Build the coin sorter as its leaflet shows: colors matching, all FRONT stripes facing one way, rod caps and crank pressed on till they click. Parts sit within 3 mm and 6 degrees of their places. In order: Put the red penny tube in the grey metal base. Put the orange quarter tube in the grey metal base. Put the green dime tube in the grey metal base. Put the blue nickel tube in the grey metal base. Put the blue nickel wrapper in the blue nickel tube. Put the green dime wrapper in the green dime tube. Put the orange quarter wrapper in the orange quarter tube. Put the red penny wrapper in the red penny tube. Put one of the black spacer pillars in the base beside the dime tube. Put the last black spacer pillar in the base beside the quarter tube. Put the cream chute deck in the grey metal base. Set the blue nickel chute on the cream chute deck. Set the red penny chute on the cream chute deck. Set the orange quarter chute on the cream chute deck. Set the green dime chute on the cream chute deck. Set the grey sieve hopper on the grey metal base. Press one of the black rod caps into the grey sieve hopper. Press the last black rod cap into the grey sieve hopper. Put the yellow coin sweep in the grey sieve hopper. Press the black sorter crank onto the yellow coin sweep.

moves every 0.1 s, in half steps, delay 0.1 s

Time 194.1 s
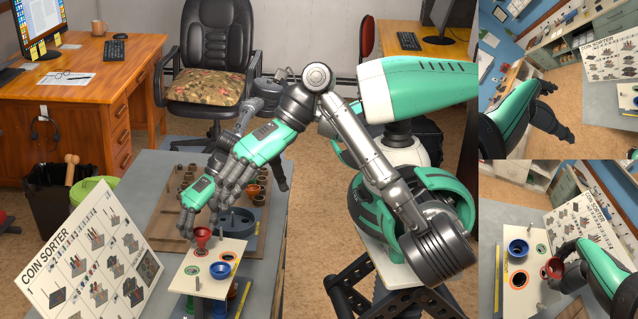C526 R481692538500600500423500437043t515517624i523575626m506574625r489542556l478542551e519643637 L507620467500600500593500537096t515512623i521394624m504394625r487393622l472396602e581631440

hold
R500502500
R500502500
hold
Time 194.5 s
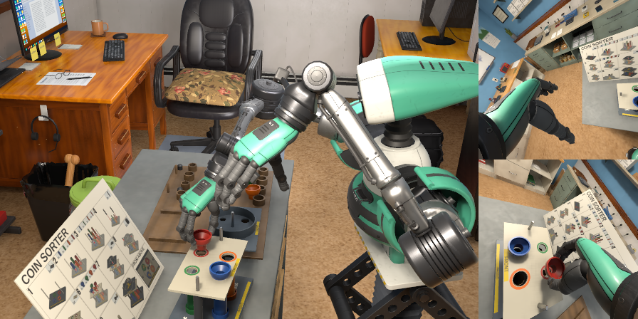C526 R480693538500600500423500437043t515517624i523575626m506574625r489542556l478542551e519644638 L507620467500600500593500537096t515512623i521394624m504394625r487393622l472396602e581631440

hold
Rt502515498r500501500
hold
hold
R498500501
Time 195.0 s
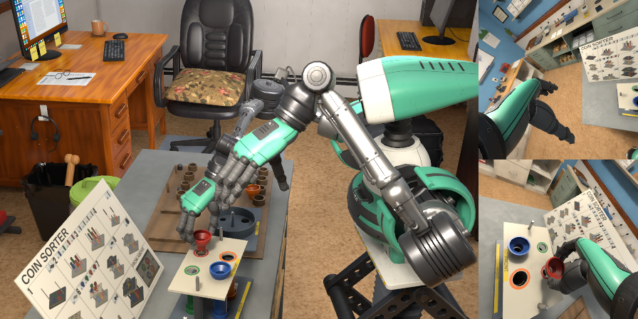C526 R480693538500600500423500437043t516517624i523575626m506574625r490543556l478542551e519644638 L507620467500600500593500537096t515512623i521394624m504394625r487393622l472396602e581631440

R498504504
R498508504497500500500
R498508504
R500510503
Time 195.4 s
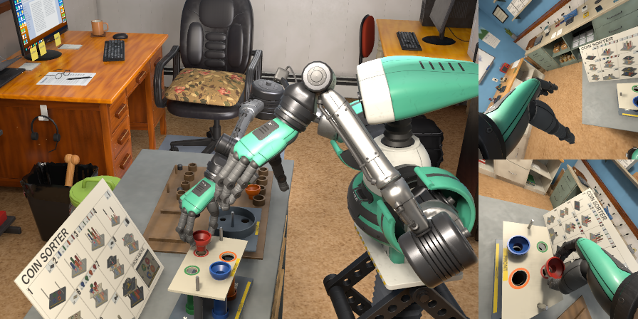C526 R480694538500600499423499437043t516517624i524575626m506574625r490543556l478542551e519645639 L507620467500600500593500537096t515512623i521394624m504394625r487393622l472396602e581631440

R500510503
R500510500
R500510500
R500510500
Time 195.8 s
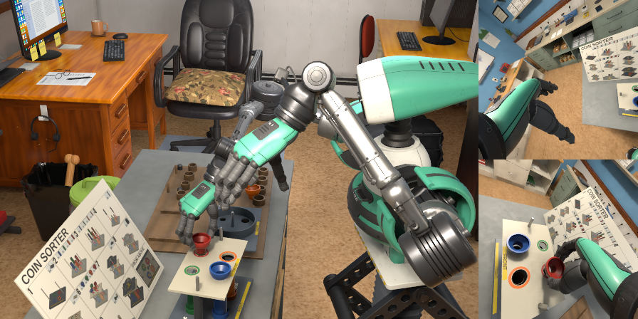C526 R480696539500600499423499437043t516517624i524575626m506574625r490543556l478542551e519646639 L507620467500600500593500537096t515512623i521394624m504394625r487393622l472396602e581631440

R500510500
R500510500
R503510500
R501510502
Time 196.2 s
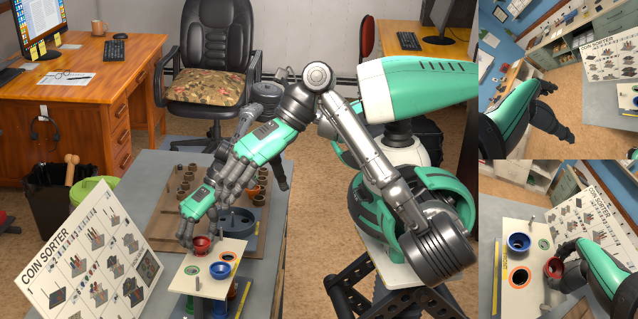C526 R480699539500600499423499437043t516517624i523575626m506574625r490543556l478542551e519647639 L507620467500600500593500537096t515512623i521394624m504394625r487393622l472396602e581631440

R500510500t500515498m500493499
R500510500
R500508500
hold
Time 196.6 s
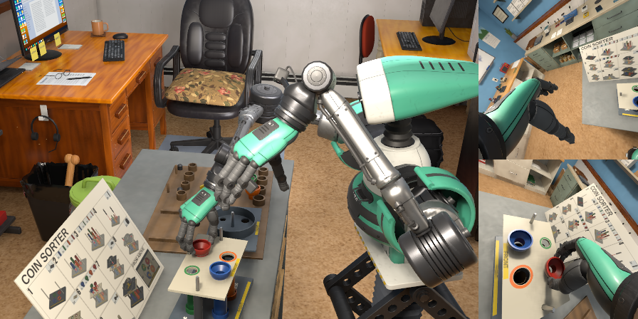C526 R480701539500600498423499437043t515517624i524575626m506574626r490543556l478542551e519648639 L507620467500600500593500537096t515512623i521394624m504394625r487393622l472396602e581631440

R500502500
hold
hold
hold
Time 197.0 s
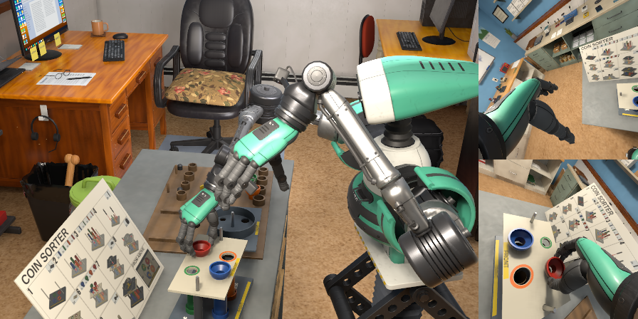C526 R480701539500600498423499437043t515517624i524575626m506574626r490543556l478542551e519648639 L508620467500600500593500537096t515512623i521394624m504394625r487393622l472396602e581631440

Rt500507499i500496499m500496499
Rt501500500i500499500m500499500
Rt500499500i500501500m500501500
Rt500499500i500502500m500502500
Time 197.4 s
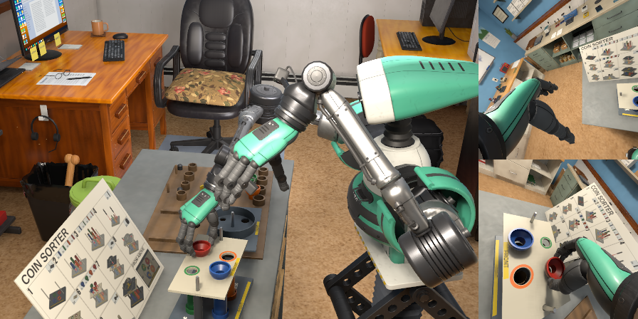C526 R480701539500600499423499437045t515515625i524576626m506575626r490543556l478542551e519648639 L507620467500600500593500537096t515512623i521394624m504394625r487393622l472396602e581631440

Rt500499500i500503500m500503500
Rt500498500i500503500m500503500
Rt500492500i500508500m500509500r500498503l501498502
Rt500494500r500499503l500499503
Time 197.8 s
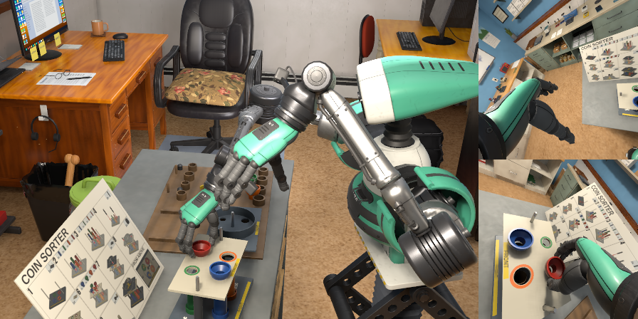C526 R480702539500600499423499437053t515512625i524580626m507580626r490543557l478542551e519648639 L507620467500600500593500537096t515512623i521394624m504394625r487393622l472396602e581631440

Rr500498507l501498506
Rl500499504
R500492500r500500504
R500482500r500500502l500500502
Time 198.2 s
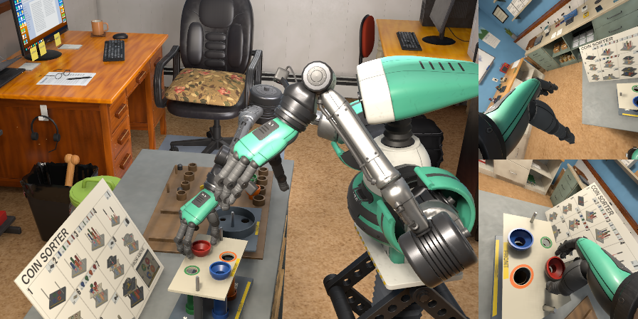C526 R480701539500600498423499437062t515508624i524585626m507585626r490541563l478540557e519648639 L507620467500600500593500537096t515512623i521394624m504394625r487393622l472396602e581631440

R503464510r500500502
R507446525
R515450550499500498500l501500501e525476549
R523472582r500499501
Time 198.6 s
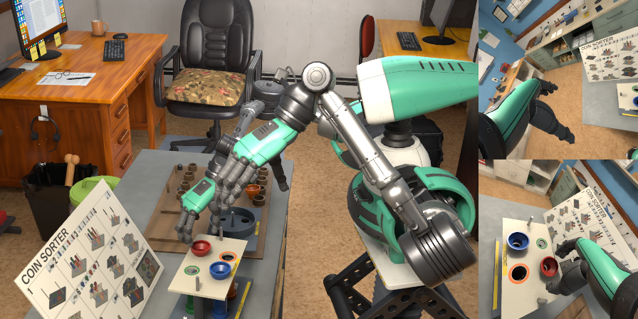C526 R481692544500600498423499437062t515508624i524585626m507586626r490541565l478540558e522645644 L507621467500600500593500537096t515512623i521394624m504394625r487393622l472396602e581631440

R527492602497500497500
R530504610l500499501
R529510611499500498500
R529514608499500498500
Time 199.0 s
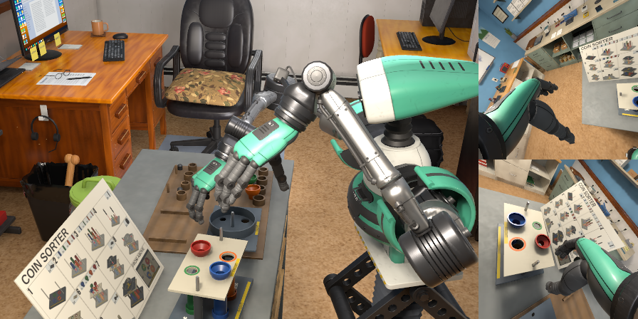C526 R487692566501600496422498437062t515508624i524585626m507586626r490540566l479539559e534648664 L507620467500600500593500537096t515512623i521394624m504394625r487393622l472396602e581631440

R531514607499500496500
R532514608
R530516610500500497500
R529520608497500497500
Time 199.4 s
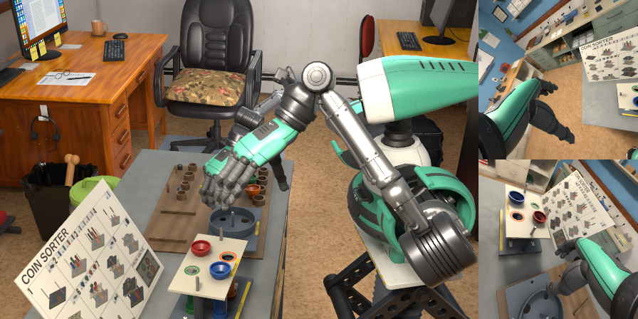C526 R493695588502600495422499437062t515508624i524585626m507586626r490540566l478539559e554654680 L507620467500600500593500537096t515512623i521394624m504394625r487393622l472396602e581631440

R529522608
R529522608
R531524607500500497500e606522522
R529526605499500496500e601526513 Le496504501
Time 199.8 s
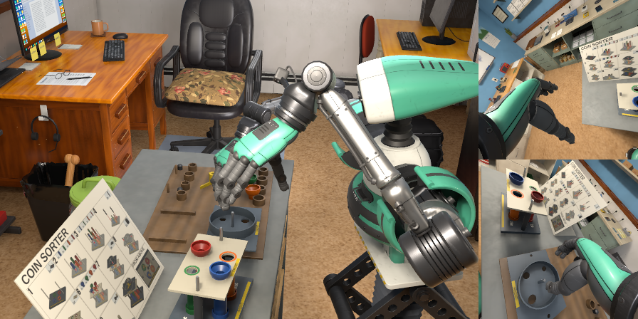C526 R499699610503600494422498437062t515508624i524585626m507586626r490540566l478539559e577658687 L508620467500600500593500537096t515512623i521394624m504394625r487393622l472396602e581631440

R529528605e595526505
R528526604499500498500e590520499
R531532604500500497500e580516494
R529532605500500497500e569514490
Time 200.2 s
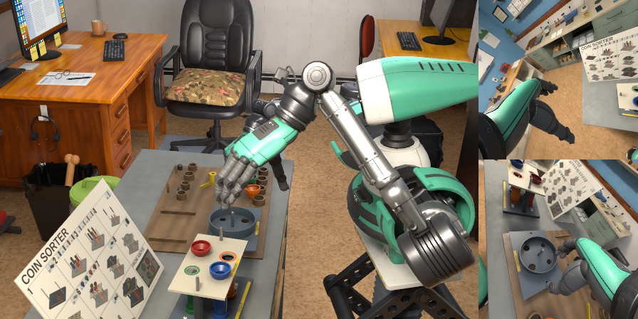C526 R504705630504600493422499437062t515508624i524585626m507586626r490540566l478539559e593662688 L507620467500600500593500537096t515512623i521394624m504394625r487393622l472396602e580631440

R528532604499500498500e560514487
R528532604497500497500
R525538591
R520548569
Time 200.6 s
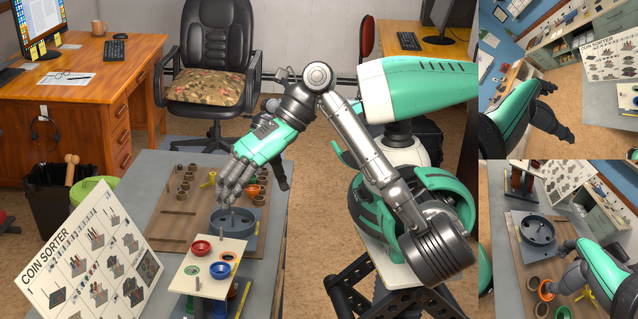C526 R510713653506599491422499437062t515508624i524585626m507586626r490540566l478539559e608665685 L508620467500600500593500537096t515512623i521394624m504394625r487393622l472396602e580631440

R513548541
R504538517
R500522503
R499510498
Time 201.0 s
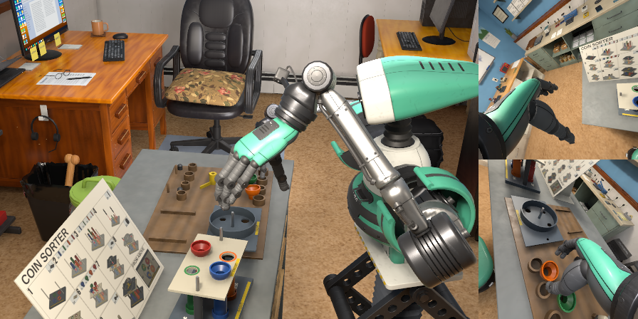C526 R512720659506599491422499437062t515508624i524585626m507586626r490540566l478539559e609666684 L508620467500600500593500537096t515512623i521394624m504394625r487393622l472396602e580631440

R500504500
R500502500
hold
hold
hold
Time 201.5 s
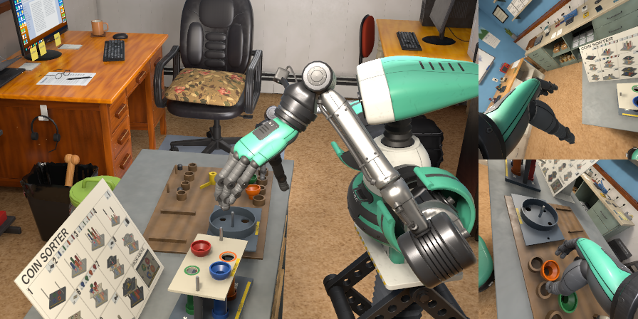C526 R512721659506599491422499437062t515508624i524585626m507586626r490540566l478539559e609665684 L507620467500600500593500537096t515512623i521394624m504394625r487393622l472396602e580631440

hold
R502512499
R502526499500500497500
R502532499
R502528499e497508503
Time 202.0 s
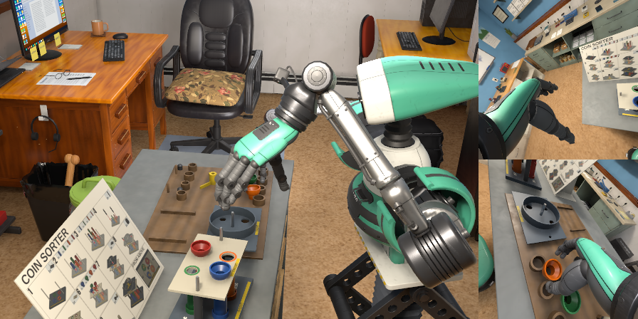C526 R512725658507599492422500437062t515508624i524585626m507586626r490540566l478539559e609665684 L508620467500600500593500537096t515512623i521394624m504394625r487393622l472396602e580631440

R502518499
hold
hold
hold
Rt500505500i500495500m500495500
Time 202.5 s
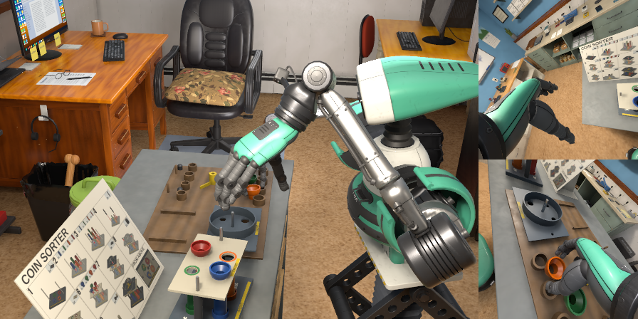C526 R512728658507599492422501437062t515508624i524585626m507585626r490540566l478539559e608666684 L508620467500600500593500537096t515512623i521394624m504394625r487393622l472396602e580631440

hold
Rm500494500
Rt500504500i500495500m500494500
Rt500504500i500495500m500494499
Rt500504500i500495500m500494499
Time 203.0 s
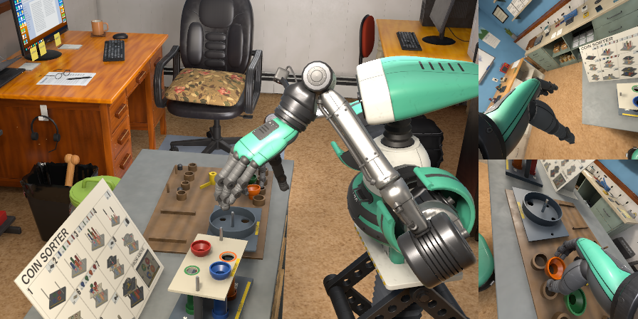C526 R512728658507599492422501437049t515514625i524578626m506578626r490540566l478539559e608666684 L507620467500600500593500537096t515512623i521394624m504394625r487393622l472396602e580631440

Rt500499500i500495500m500497500
Ri500494500m500499500
Rt500501500i500499500
Rt500509499i500499499m500497499r500500499l500500499
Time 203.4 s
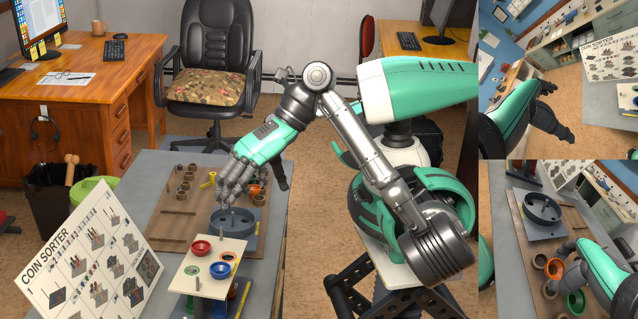C526 R512728658507599492422501437047t515513625i524574626m506575626r490540566l478539559e608666684 L507620467500600500593500537096t515512623i521394624m504394625r487393622l472396602e580631440

Rt501515498i499497499m500494498r500500497l501500498
Rt501517498i499494499m500493498l501501497
R500492500t501515498i499493499r500500497
R500480500t501515498i499491499m500491498r500500497l501501497
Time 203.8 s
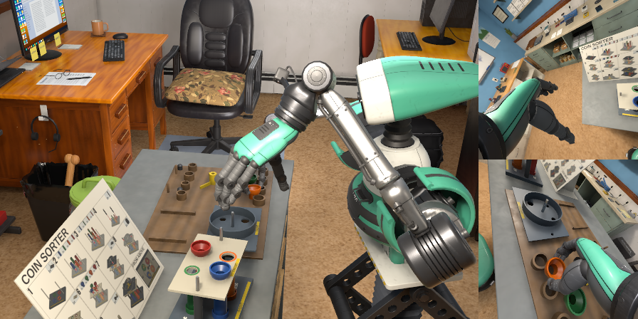C526 R512728658507599492422501437044t515516624i524574625m506575625r490540564l479539558e608666684 L507620467500600500593500537096t515512623i521394624m504394625r487393622l472396602e580631440

R500462490501500502500r500500497
R497442468r500500497l500500498
R493434441r500501497l500500498
R489442414501502502500
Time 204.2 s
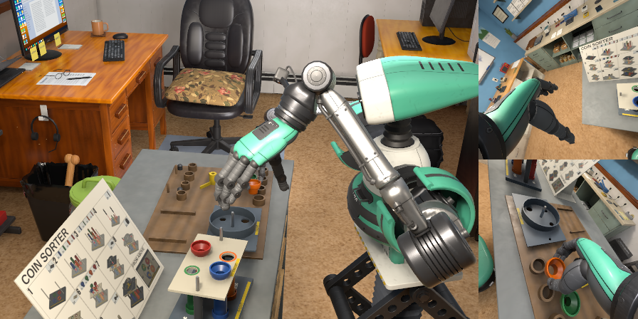C526 R512719654506599492422500437043t515516624i524573626m506574625r490540560l479540554e609665684 L508620467500600500593500537096t515512623i521394624m504394625r487393622l472396602e580631440

R486450398m500492498r500501498l500501498e469496510
R485452393501502502500e454498510
R485452393501502502500
R487454392501502502500r500501498l500501499
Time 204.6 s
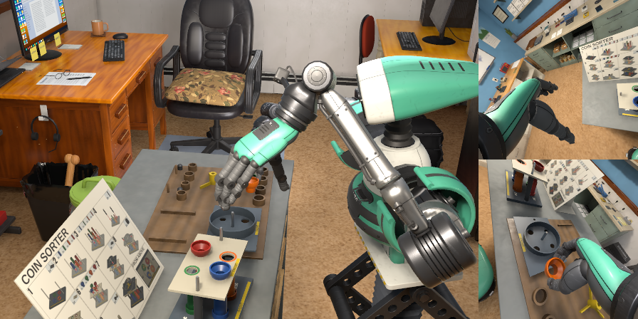C526 R509708633505600494421500439043t515516624i524573626m506574625r490541558l478541552e600663687 L507620467500600500593500537096t515512623i521394624m504394625r487393622l472396602e580631440

R485454391501502502500
R485454391501504502500
R485456391501504502500r500502499
R487458389501502502500
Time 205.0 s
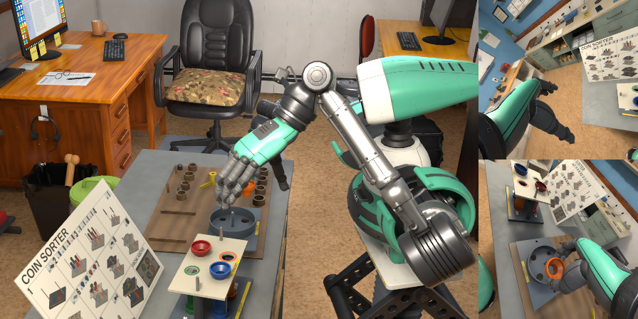C526 R507699610504600495420501440043t515516624i524573626m506574625r490542556l478542551e580659688 L507620467500600500593500537096t515512623i521394624m504394625r487393622l472396602e580631440

R486460388501502502500
R486462388501502502500
R486466388503504503500e378458445 Le500500500
R487468386e383454430
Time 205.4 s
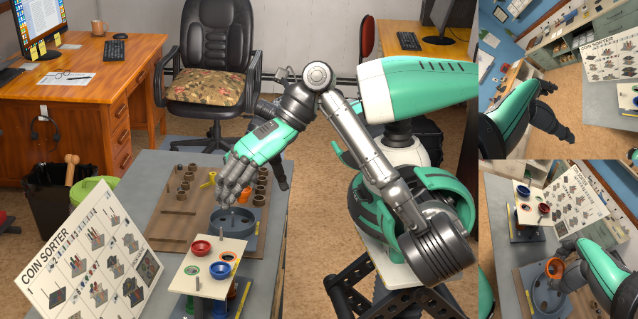C526 R504691587504600497419501441043t515516624i524573626m506574625r490543556l478542551e553652679 L507620467500600500593500537096t515512623i521394624m504394625r487393622l472396602e580631440

R486468385500502503500e394456421
R486470385500502503500e404458411
R487472386e416456401
R487474386501502502500e427460395
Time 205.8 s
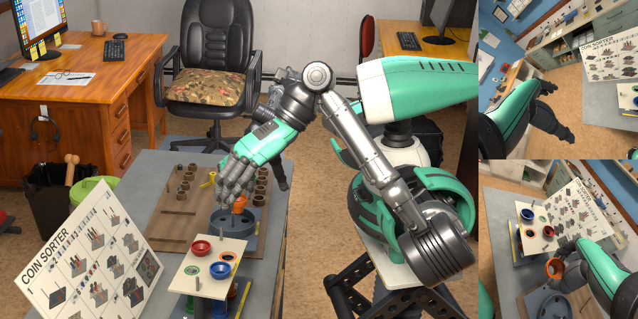C526 R501685566502600498418501443043t515516624i524573626m506574625r490543556l478542551e537645666 L507620467500600500593500537096t515512623i521394624m504394625r487393622l472396602e581631440

R486480385503504503500
R485488383
R489514405500502503500
R494552443500502503500
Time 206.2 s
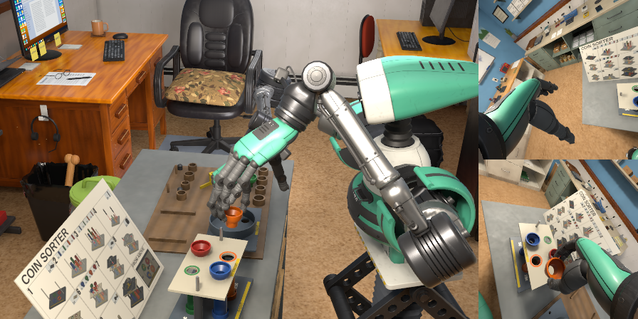C526 R498681539501600500417501444043t515516624i524573626m506574625r490543556l478542551e521638638 L507620467500600500593500537096t515512623i521394624m504394625r487393622l472396602e581631440

R497564477e487518475
R497550497
R500528503
R500514503500500500500
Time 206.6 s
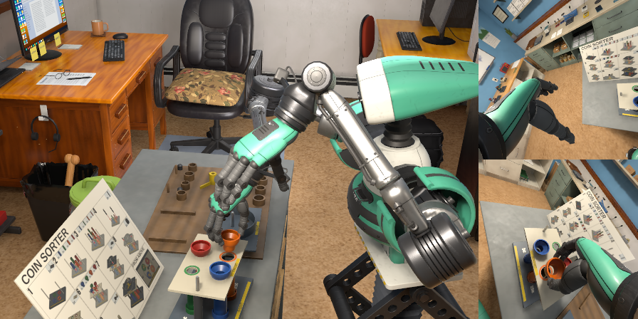C526 R497692534500600500416500445043t515516624i524573626m506574625r490543556l478542551e519641635 L507620467500600500593500537096t515512623i521394624m504394625r487393622l472396602e581631440

R500506500
R500502500
hold
hold
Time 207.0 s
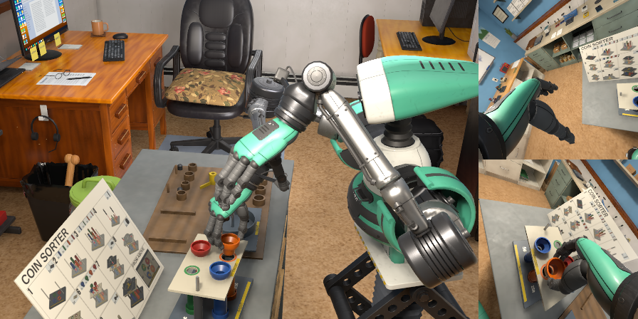C526 R497693534500600500416500445043t515516624i524573626m506574625r490543556l478542551e519641634 L507621467500600500593500537096t515512623i521394624m504394625r487393622l472396602e581631440

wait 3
R500500500
R497504503500500497500
R494508502499500496500
R494508502499500493500
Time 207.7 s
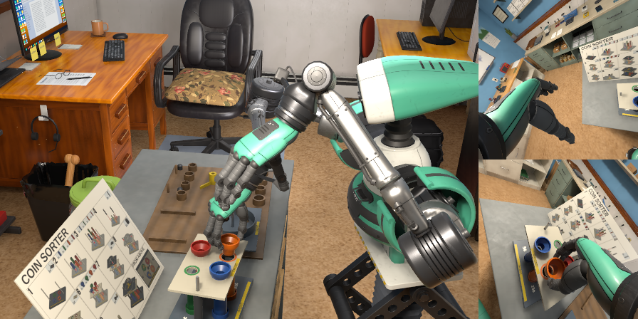C526 R497694535501600500416501445043t515516624i524573626m506574625r490543556l478542551e519642635 L507620467500600500593500537096t515512623i521394624m504394625r487393622l472396602e581631440

R496508501
R497508500
R500510500
R502512499
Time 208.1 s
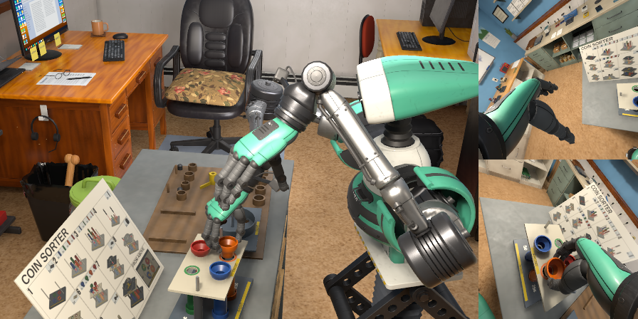C526 R496696535504600500416503445043t515516624i524573626m506574625r490543556l478542551e518643635 L507620467500600500593500537096t515512623i521394624m504394625r487393622l472396602e581631440

R503512500
R500510500
R500510500
R500512500
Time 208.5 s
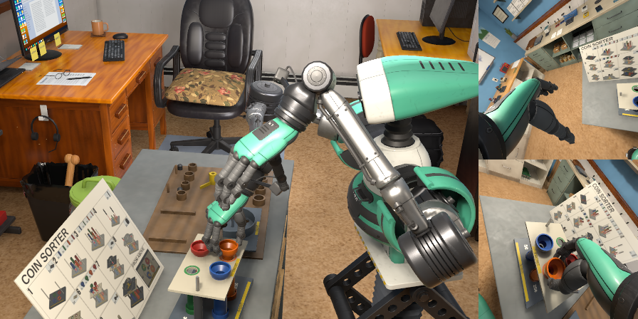C526 R496698535504600500416503445043t515516624i524573626m506574625r490543556l478542551e518644635 L507620467500600500593500537096t515512623i521394624m504394625r487393622l472396602e581631440

R501512502
R500510500
R500508500
R500508500
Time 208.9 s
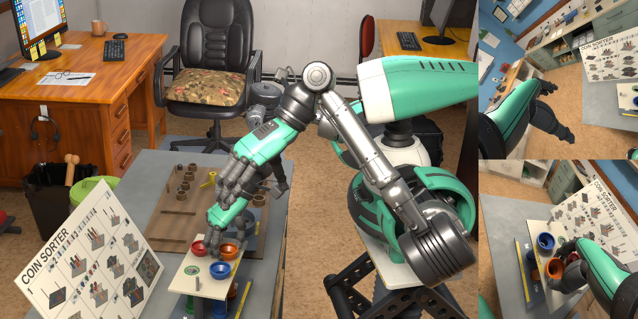C526 R496701534504600500416503445043t515516624i524573626m506574625r490543556l478542551e518646635 L507620467500600500593500537096t515512623i521394624m504394625r487393622l472396602e581631440

hold
R501502502
hold
hold
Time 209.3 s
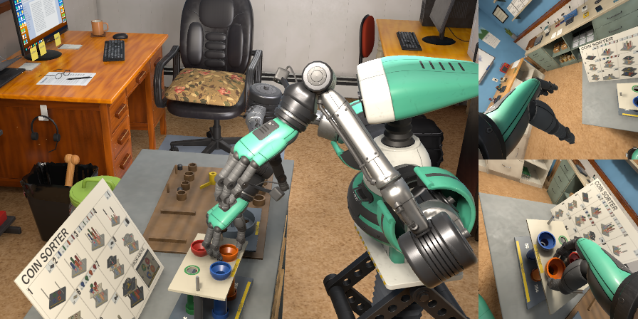C526 R496702535504600500416503445043t515516624i524573626m506574625r490543556l478542551e518646635 L508620467500600500593500537096t515512623i521394624m504394625r487393622l472396602e581631440

hold
Rt500508499i499496499m500496499
Rt500501500i500499500m500499500
Rt500499500i500501500m500501500
Rt500499500i500502500m500502500
Rt500499500i500503500m500503500
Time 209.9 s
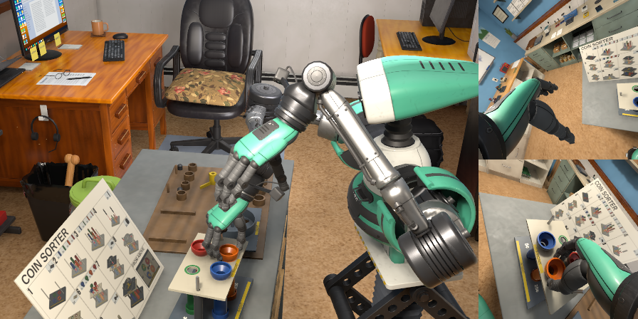C526 R496702535504600500416503445046t515514625i524574626m506575625r490543556l478542551e518646635 L507620467500600500593500537096t515512623i521394624m504394625r487393622l472396602e581631440

Rt500498500i500503500m500503500
R500500500t500493500i500509500m500508500r500498504l501498502
Rt500494500i500509500m500508500l501498503
Rt500497500r500498507l500498505
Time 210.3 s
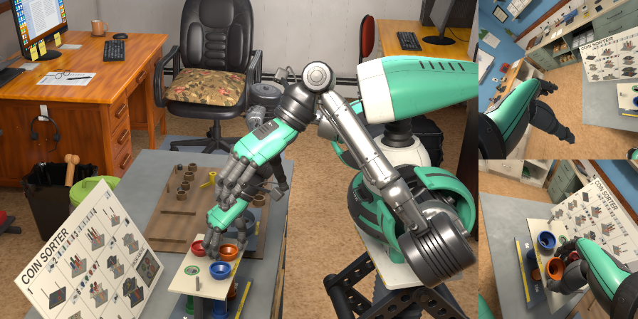C526 R496702535504600500416503445057t515510625i524581626m506581625r490542558l479540552e518646635 L507620467500600500593500537096t515512623i521394624m504394625r487393622l472396602e581631440

Ri500502500l500499504
R500492500
R500480500r500500502l501500502
R500460510500498500500r500500502
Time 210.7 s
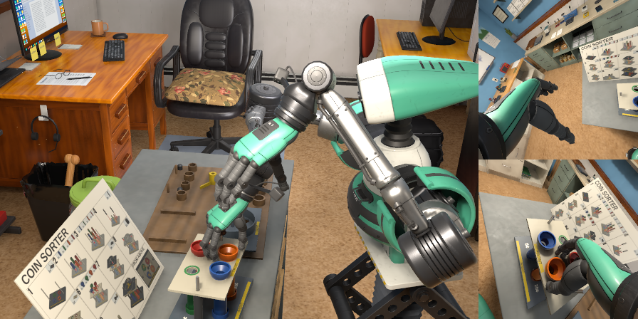C526 R496701535504600500416503445062t515508625i524585626m506585625r490541563l478539557e518646635 L507620467500600500593500537096t515512623i521394624m504394625r487393622l472396602e581631440

R503440526500494500500l500500502e515472531
R508440553498490501500r500500502
R509462586498488501500
R510488610500486500500
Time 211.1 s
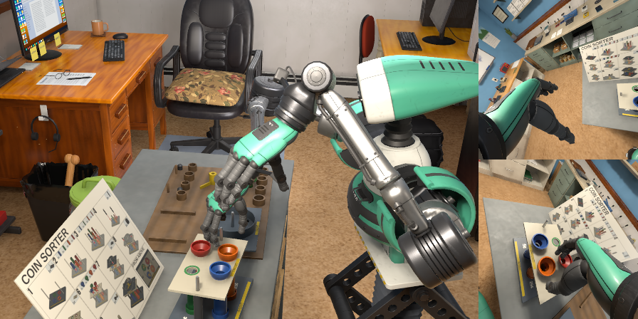C526 R497690542503600499419502441062t515508625i524585626m506585625r490541566l478539559e523642647 L507620466500600500593500537096t515512623i521394624m504394625r487393622l472396602e581631439

R512502619502486499500
R514510618502486499500
R513512616500486500500e590526600
R513512616500486500500
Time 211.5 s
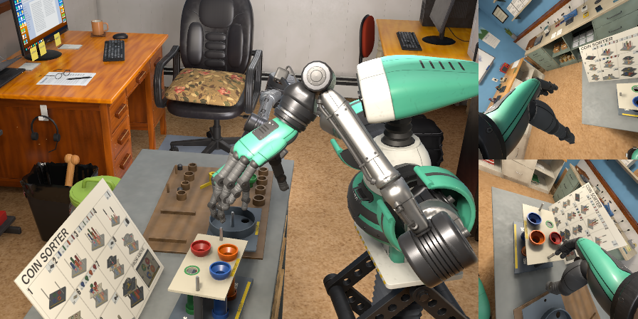C526 R499691567503600500425502433062t515508625i524585626m506585625r490541566l478539559e539648669 L507620467500600500593500537096t515512623i521394624m504394625r487393622l472396602e581631440

R513512616500486500500
R513514616500486500500
R514518618502486499500
R514520618502486499500
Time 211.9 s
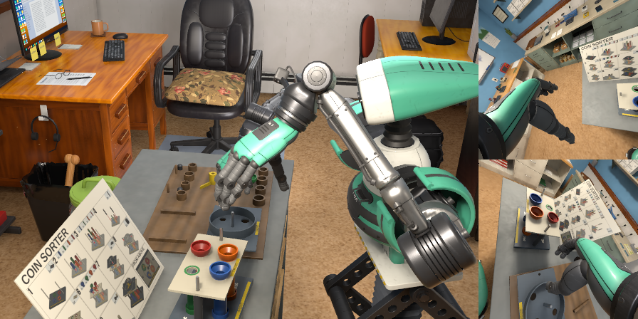C526 R502693591502600499433500426062t515508625i524585626m506585625r490541566l478539559e562655683 L507620467500600500593500537096t515512623i521394624m504394625r487393622l472396602e580631440

R513520616500486500500
R511522615500486500500
R511524615502486499500e584518511
R511526615502486499500e573518504
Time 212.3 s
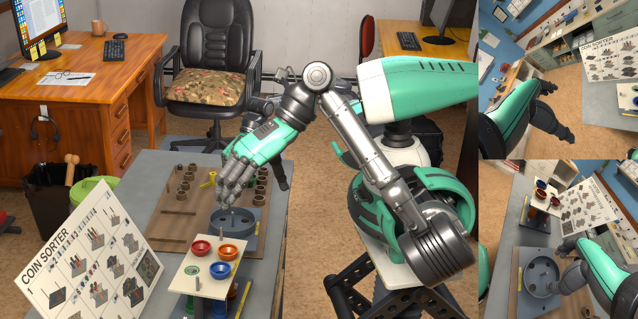C526 R504697612501600499439500421062t515508625i524585626m506585625r490541566l478539559e579658687 L508620467500600500593500537096t515512623i521394624m504394625r487393622l472396602e580631440

R511526615500486500500e564518502
R513528614500486500500e554514497
R513528614503486500500e542510497
R513530614503486500500e530508496
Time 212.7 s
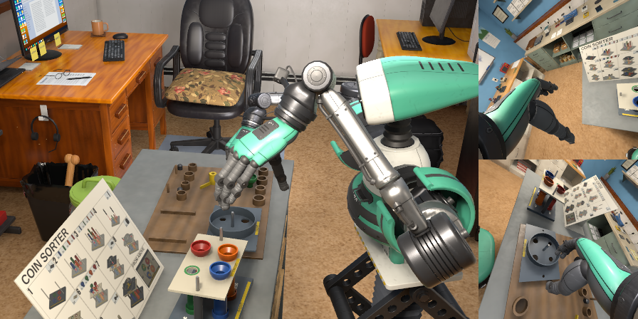C526 R506703639501600499448500414062t515508625i524585626m506585625r490541566l478539559e596663687 L507620467500600500593500537096t515512623i521394624m504394625r487393622l472396602e580631440

R512530612501486502500e522506498
R512532612500488500500e512506498
R512530612500488500500
R512538599502488499500
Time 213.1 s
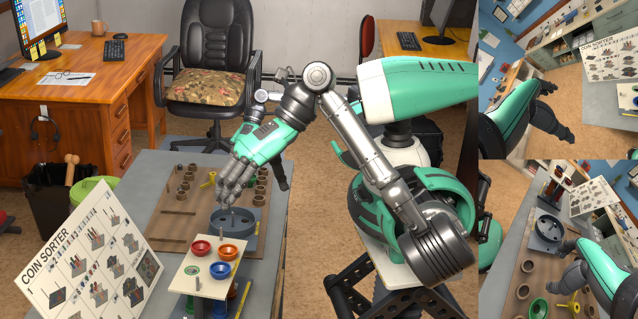C526 R508710662500600499457499410062t515508625i524585626m506585625r490541566l478539559e599664687 L507621467500600500593500537096t515512623i521394624m504394625r487393622l472396602e580631440

R509548578503488500500
R507550549503490500500
R502538522
R501524504
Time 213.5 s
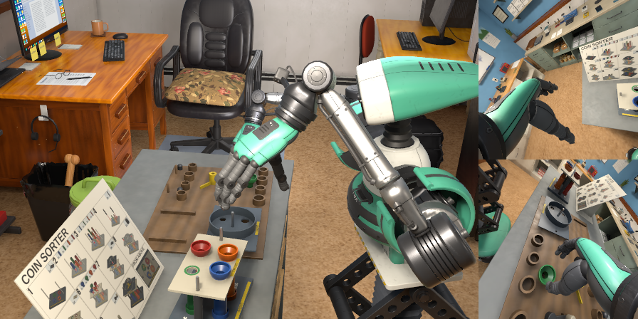C526 R510718676500600499463500407062t515508625i524585626m506585625r490541566l478539559e597663687 L507620467500600500593500537096t515512623i521394624m504394625r487393622l472396602e580631440

R500512500
hold
hold
R500500500
hold
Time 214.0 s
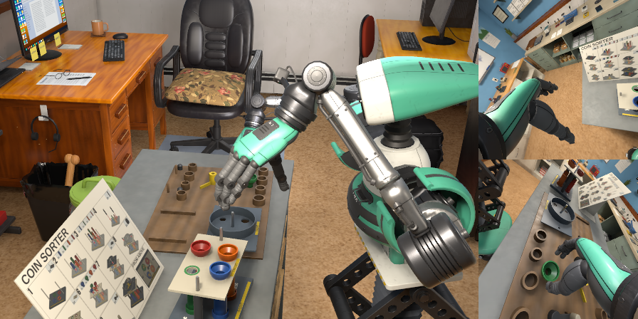C526 R510722677500600500464500407062t515508625i524585626m506585625r490541566l478539559e596663687 L507620467500600500593500537096t515512623i521394624m504394625r487393622l472396602e580631440

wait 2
R498512501
R500526503501498502500
R500532503
R498530501
